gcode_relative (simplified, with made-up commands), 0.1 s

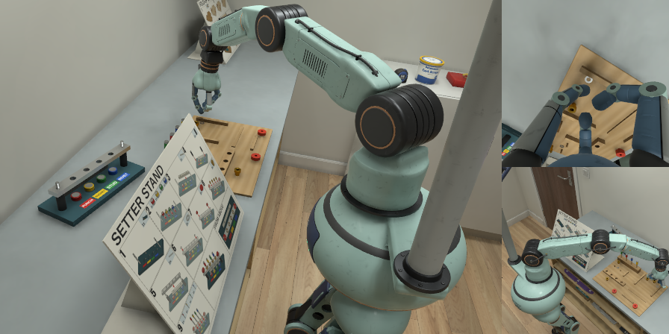R 506 -497 58, 11 0 -99, -99 1 -11, 10, tips 0 0 146, 16 10 109, -17 10 108. Base. Camera 172 728 688, 10 -83 -56, -98 -18 10

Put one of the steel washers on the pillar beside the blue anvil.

G91 G1 X1.6 Y0.2 Z-4.0 A0.0 B0.0 C0.2 S10.1
